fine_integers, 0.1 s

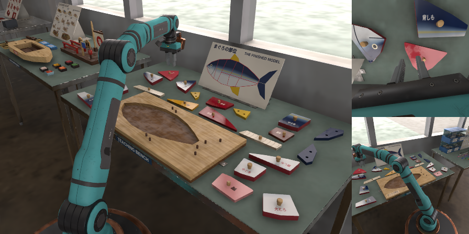R 949 214 94, 0 -1 -100, -1 100 -1, 28. Base. Camera -371 -709 663, 72 49 -49, 55 -83 -3
94936,21423,9363,126,-31407,82,2780,0,0,0

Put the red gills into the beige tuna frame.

98413,25192,6951,126,-31433,11,2780,15,-7,1
